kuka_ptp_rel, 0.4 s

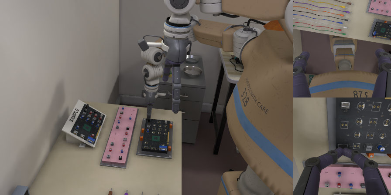R joints 77 65 -104 96 -65 -8 42, 322 -451 51, 0 -1 -100, 21 98 -1, 0, tips 0 -4 144, 0 6 145. L joints 157 -16 -134 73 -31 78 -72, 346 10 470, 0 0 -100, 0 -100 0, 126, tips 0 75 146, 0 -74 147. Torso joints 572. Base. Camera 493 627 848, -12 -83 -54, -99 11 6

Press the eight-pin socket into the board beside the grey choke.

R: PTP_REL {A1 3.48, A2 0.75, A3 1.69, A4 0.33, A5 -4.67, A6 1.71, A7 0.03}
R: GRIP(1.0)
R: SET_thumb({thumb_x 0.0, thumb_y -26.1, thumb_z 8.0})
R: SET_index({index_x 0.0, index_y 28.0, index_z 11.9})
L: PTP_REL {A1 0.41, A2 0.57, A3 0.44, A4 0.97, A5 -0.17, A6 -0.47, A7 0.11}
